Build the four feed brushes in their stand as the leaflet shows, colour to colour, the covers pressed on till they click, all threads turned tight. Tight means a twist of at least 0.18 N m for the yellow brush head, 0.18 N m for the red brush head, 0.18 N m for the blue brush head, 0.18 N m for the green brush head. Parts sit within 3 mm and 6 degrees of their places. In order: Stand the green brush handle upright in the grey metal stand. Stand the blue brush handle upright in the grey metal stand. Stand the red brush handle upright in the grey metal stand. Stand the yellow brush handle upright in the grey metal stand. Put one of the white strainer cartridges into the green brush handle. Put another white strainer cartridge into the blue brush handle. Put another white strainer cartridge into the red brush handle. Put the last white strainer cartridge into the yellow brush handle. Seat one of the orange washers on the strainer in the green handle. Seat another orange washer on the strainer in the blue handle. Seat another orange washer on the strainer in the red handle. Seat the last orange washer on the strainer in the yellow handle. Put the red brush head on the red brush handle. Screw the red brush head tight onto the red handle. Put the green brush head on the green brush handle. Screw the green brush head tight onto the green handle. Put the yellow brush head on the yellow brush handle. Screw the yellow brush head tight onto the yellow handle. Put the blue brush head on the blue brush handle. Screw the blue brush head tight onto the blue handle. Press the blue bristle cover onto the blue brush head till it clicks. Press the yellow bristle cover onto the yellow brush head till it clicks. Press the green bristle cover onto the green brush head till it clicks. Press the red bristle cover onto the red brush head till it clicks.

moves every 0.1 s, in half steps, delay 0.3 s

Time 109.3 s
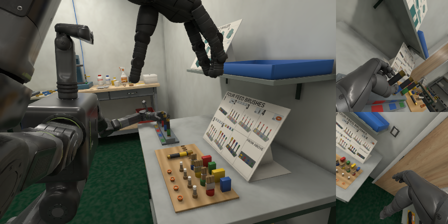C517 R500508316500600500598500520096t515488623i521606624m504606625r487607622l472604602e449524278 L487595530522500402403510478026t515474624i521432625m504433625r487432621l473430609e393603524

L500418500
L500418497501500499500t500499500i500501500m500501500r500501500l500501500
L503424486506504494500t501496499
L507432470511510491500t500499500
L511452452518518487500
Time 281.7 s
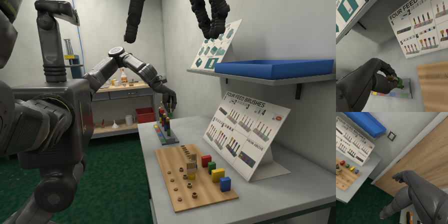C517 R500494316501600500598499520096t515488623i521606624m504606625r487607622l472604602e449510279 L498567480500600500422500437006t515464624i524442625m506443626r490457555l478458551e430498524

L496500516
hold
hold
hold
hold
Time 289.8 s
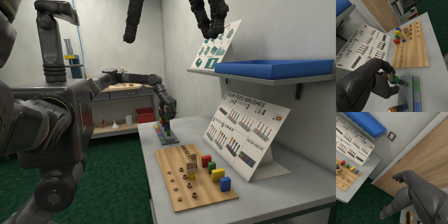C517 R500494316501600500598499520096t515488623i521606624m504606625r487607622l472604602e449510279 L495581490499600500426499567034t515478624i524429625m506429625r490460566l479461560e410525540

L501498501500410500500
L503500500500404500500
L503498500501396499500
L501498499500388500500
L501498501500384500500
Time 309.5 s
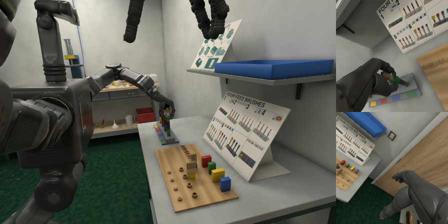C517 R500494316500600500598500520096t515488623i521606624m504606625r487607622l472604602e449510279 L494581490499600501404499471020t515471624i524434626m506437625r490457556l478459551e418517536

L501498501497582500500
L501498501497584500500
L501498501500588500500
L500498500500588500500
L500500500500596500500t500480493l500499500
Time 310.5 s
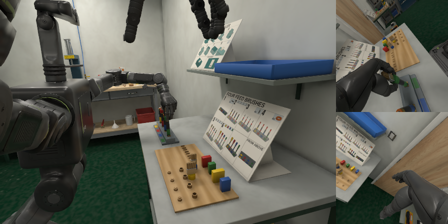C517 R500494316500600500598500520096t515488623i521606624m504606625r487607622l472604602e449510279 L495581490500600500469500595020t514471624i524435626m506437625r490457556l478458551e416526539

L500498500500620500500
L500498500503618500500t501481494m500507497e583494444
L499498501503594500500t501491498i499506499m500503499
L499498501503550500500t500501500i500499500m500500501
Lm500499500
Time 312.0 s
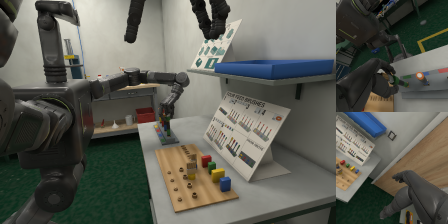C517 R500494316500600500598500520096t515488623i521606624m504606625r487607622l472604602e449510279 L495581490500600500584500554033t514477625i524429626m506429625r490459561l479461556e447526523

L499500501500430500500r500499502e458502532
L497500503500398500500
L496498504500386500500e414498553
L496496501499384499500
L497496500500384497500
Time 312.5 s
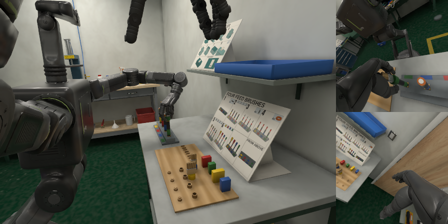C517 R500494316500600500598500520096t515488623i521606624m504606625r487607622l472604602e449510279 L495581490500600500566500575033t515477625i523429625m506429625r490460565l478461559e444526526

L497498500500384497500e401502541
L499498501499384499500
L500496500499390499500
L499498499499400499500e434496513
L500496497500410497500
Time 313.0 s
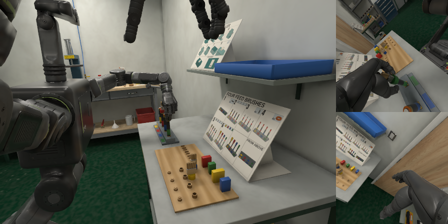C517 R500494316500600500598500520096t515488623i521606624m504606625r487607622l472604602e449510279 L495581490499600501476499597033t515477625i523429625m506429625r490460566l478461559e422526537

L499498499500414497500
L499498499499416499500
L500500500500416500500
L501498501500412500500e517502497
L503498500500408500500
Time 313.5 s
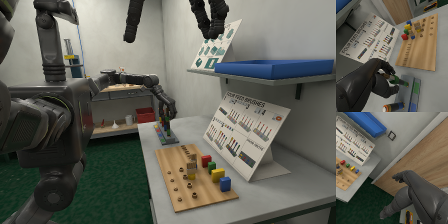C517 R500494316500600500598500520096t515488623i521606624m504606625r487607622l472604602e449510279 L495581490500600501413500550033t515477625i523429625m506429625r490460566l478461559e407525540

L501500499500400500500
L503498500500392500500
L501500501500386500500e600464464
L501498501501384499500
L501498501503382500500
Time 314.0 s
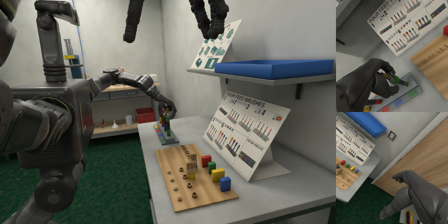C517 R500494316500600500598500520096t515488623i521606624m504606625r487607622l472604602e449510279 L495581490500600500403500475033t515477625i523429625m506429625r490460566l478461559e412525539

L500500500501384501500e607480437
L497500500500382503500e594462430
L499500501500384503500e577446427
L499498501500384503500e564442426
L499498501500384503500t500498500m500501500e553458434
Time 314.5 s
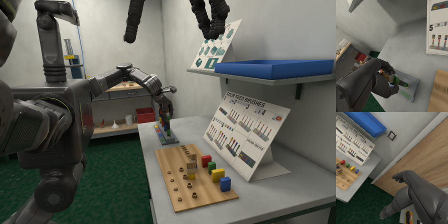C517 R500494316500600500598500520096t515488623i521606624m504606625r487607622l472604602e449510279 L495581490501600500466500406033t515477625i523429625m506429625r490460566l478461559e436518529

L497496500500404503500t500494500i500504500m500505500e538478453
L499498501501432501500m500505500
L499498501500462500500t500495500i500504500m500505500
Lt500500499i500504500m500506500
Lt500498499i501500500m500501499
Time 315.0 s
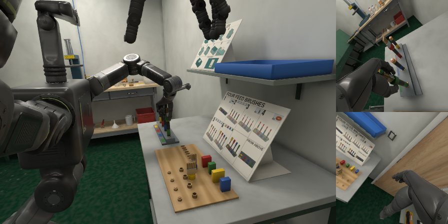C517 R500494316500600500598500520096t515488623i521606624m504606625r487607622l472604602e449510279 L495581490500600500552500415027t515473625i523431625m506432625r490460566l478461559e451508514

Lt501489497i500502499m500504498r500500499
Lt502481495i499505498m500506497r500500497l501500497
Lt503479494i499509498m499510496
Lr500500497
L499498504500504500500t504476491i498513496m499513494r500500497l500500498
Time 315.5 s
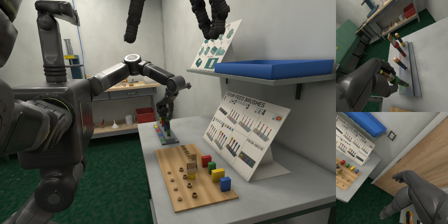C517 R500494316500600500598500520096t515488623i521606624m504606625r487607622l472604602e449510279 L495581490500600500561500421023t515471624i524433625m506434625r490460565l478461559e452509513

L499498504500516500500t505468487i497517494m500516493l500500498
L499498504500538500500t505468486i497518494r500500497l500499498
L499500501500568500500t504466485i497518494m500516493l501499498
L499500501500592500500i497519494m499516493r500499497l500499498e466484526
L497500503500602500500t504465483i497520493m499517492l500499498
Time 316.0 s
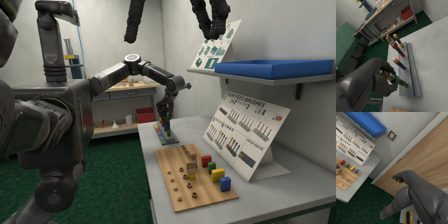C517 R500494316500600500598500520096t515488623i521606624m504606625r487607622l472604602e449510279 L495581490500600500556500417020t515469624i524434625m506436625r490460561l479461555e452508513

L497500503500606500500t504463481i498522492m499519491
L497500503499606501500t504463482i498522492r499499499l500499499e434498550
L499500501499606501500l500499499e424524563
L499500501500604500500i496523491m502515492r500499499
L499500501499600499500
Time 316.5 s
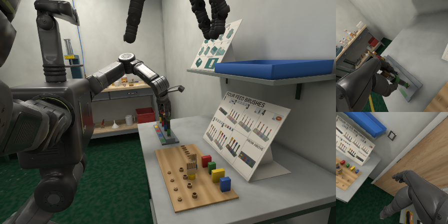C517 R500494316500600500598500520096t515488623i521606624m504606625r487607622l472604602e449510279 L495581490500600500480500402018t516468623i525433625m504437625r490459557l479459552e443506520

L499500501499586499500
L499502501499574499500m499514493r499499499
L500502500500566500500e438542532
L500502500500566500500
L500502500499568501500
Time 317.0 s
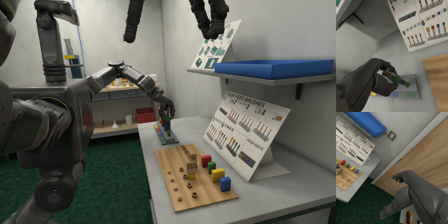C517 R500494316500600500598500520096t515488623i521606624m504606625r487607622l472604602e449510279 L495581490500600500415500447016t516468623i527433625m507439624r490458556l478458551e423513534

L499502501499574501500i494525490
L499502501499576501500t500465483
L500502500499568499500m500511494
L500502500499542499500t495465482m501509495
Lt497477490i498518494m500505497
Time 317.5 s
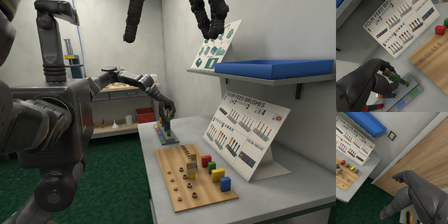C517 R500494316500600500598500520096t515488623i521606624m504606625r487607622l472604602e449510279 L495581490500600501400500502015t521467623i525432625m505442623r489457556l478458551e410521539

Lt498494499i500505499m500500499
L500502497t500501500i501500500m499498500
Lt499502500i501500500m500497501
Lt499502500i500499500m500497501
Lt499502500i500498500m500497501
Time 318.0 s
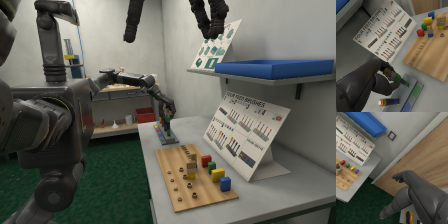C517 R500494316500600500598500520096t515488623i521606624m504606625r487607622l472604602e449510279 L495581491502600500404502527016t523468624i524430626m505443623r489457556l478458551e406524540

Lt498507500i499495500m500490501r500501502l500501501
Lt495508501m501487502r501503503l501502505
Lt494505501i500499500m502488502r500502506l500501503
Li500502500m501496501r500501504l501502505
Li500504500m500501500l500501504
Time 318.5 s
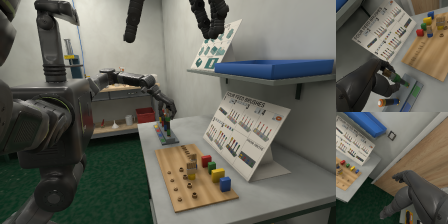C517 R500494316500600500598500520096t515488623i521606624m504606625r487607622l472604602e449510279 L495581490501600500404501527029t521474624i524425626m505435624r490458557l478459552e406524540

Lt499499500i500504500m500502500r500500502l501501504
Lr500500502
Lr500500502
Lr500500502
Lr500500502
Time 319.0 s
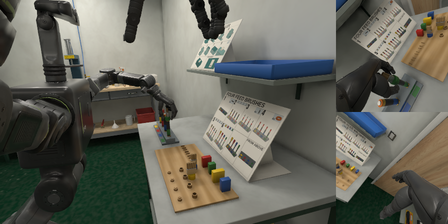C517 R500494316500600500598500520096t515488623i521606624m504606625r487607622l472604602e449510279 L495581490501600500404501527033t516477625i524429626m506429625r490460563l479461559e406524540

hold
hold
L500500500
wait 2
L499500499500486503500
L499500499500468503500e513486496
L501500499501446501500
L501498499500430500500t499496500i500504500m500503500
L500500500500420500500t499494500i500506500m500505500
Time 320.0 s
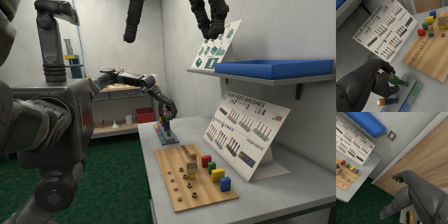C517 R500494316500600500598500520096t515488623i521606624m504606625r487607622l472604602e449510279 L495581490500600500402500521032t516477625i524429626m506430625r490460566l479461559e407524540

L501498501501422499500t500494500i500506500m500505500e558474481
L501498501501448499500t500494500i500506500m500505500
Lt501495499i500503499m500502499
L499500501500494500500t502487496i499506498m500505498r500499498l500500499
Lt504479493i498508497m500508496r500500497l500500497
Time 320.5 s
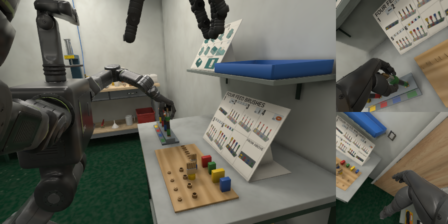C517 R500494316500600500598500520096t515488623i521606624m504606625r487607622l472604602e449510279 L495581490500600500407500464024t514473625i524434626m506434626r490460566l479461559e416519538

L500498500500500500500t504478493i498510497m500509496r500500497l501500497
L500498500i498512496m499511496r500500497
Lr500500497l501499498
Ll500500498
L499498501500506500500t505469488i497516495m500514494r500500497l500500498
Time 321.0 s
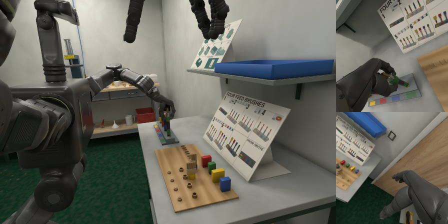C517 R500494316500600500598500520096t515488623i521606624m504606625r487607622l472604602e449510279 L495582490500600500409500460021t514471624i524435626m507434625r490460562l479461557e418518537

L500498503500516500500t506460480i497521492m500519491l500500498
L501498501499528501500t506459480r500499498l500499498
L500498500499538501500i496522492m499520491r500499498l500499498
L500498500500544500500
L499498501499546499500e468512507
L500498500499538499500t501460480i496523491m500518491r499499499l500499499
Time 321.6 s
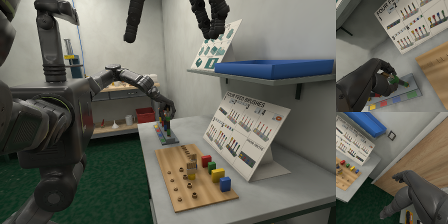C517 R500494316500600500598500520096t515488623i521606624m504606625r487607622l472604602e449510279 L495582490500600500405500468020t516470624i526436625m507435625r490460558l479460553e416519537

hold
L500498500t499478492i499513496m500509496
Lt499500500i501501500m499500500r501501501l500501501
Lt500501500i501500500m499499500
Lt499501500i500499500m500498500
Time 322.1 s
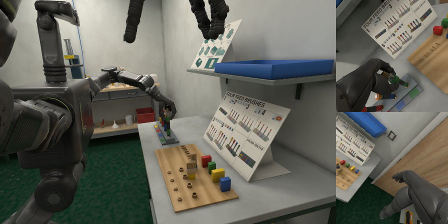C517 R500494316500600500598500520096t515488623i521606624m504606625r487607622l472604602e449510279 L495581490500600500400500499020t519470624i522434626m506437625r490459556l478459551e410521539

Lt499501500i500498500m500497500
Lt500502500i500497500m500497500
Lt498506499i500495499m501494500r500501502l501500502
Lt497504499i500498499m501496500r499499505
Lt497502500m501498500r499500505l501501505
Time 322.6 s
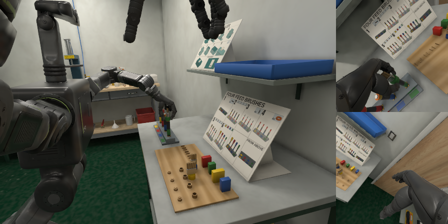C517 R500494316500600500598500520096t515488623i521606624m504606625r487607622l472604602e449510279 L495581490500600500400500499025t519473625i524432626m505434625r491460557l478460552e410521539

Lr500501503
Li500501500r500501503l500500503
Lt499499500l500500502
Lr500500502l500500502
hold
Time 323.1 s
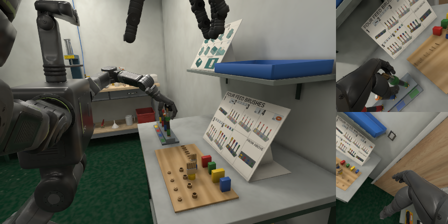C517 R500494316500600500598500520096t515488623i521606624m504606625r487607622l472604602e449510279 L495581490500600500400500499034t516478624i524429625m506429625r490460563l479461557e410521539

Lr500499501
L499496501r500499501
L499474501
L500446500
L500426500
L500422497500502500500t500497500i500502500m500502500
L504426487501508501500t500495500i500504500m500504500e504468493
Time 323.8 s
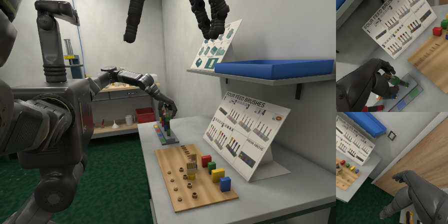C517 R500494316500600500598500520096t515488623i521606624m504606625r487607622l472604602e449510279 L495579490500600500400500499032t515477624i524430625m506429625r490460566l479460559e409521539

L508434469501514501500t500495500i500504500m500504500e518460487
L514460443500524500500t500499500i499500500m500500501
L518486422500534500500t500495499i499502500m500502500r500500499
L520508408499540501500t500499500i500502500r499500500
L520514405499542501500t500497499i500501500r499500500e566478472
